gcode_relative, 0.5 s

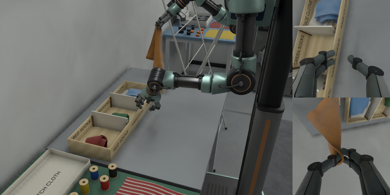R 483 -249 373, 67 16 -72, 1 97 23, 0, tips 0 -7 145, 12 6 146, -12 7 146. L 426 169 107, 33 -41 -85, -94 -8 -33, 30, tips 0 24 146, 12 -23 147, -12 -23 147. Base. Camera 76 1241 800, 27 -83 -50, -95 -30 -1

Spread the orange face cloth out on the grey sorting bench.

T1 G91 G1 X4.6 Y20.2 Z1.1 A2.0 B0.3 C-0.4 S0.0
T2 G91 G1 X0.0 Y0.3 Z-0.1 A0.0 B0.0 C0.0 S29.6
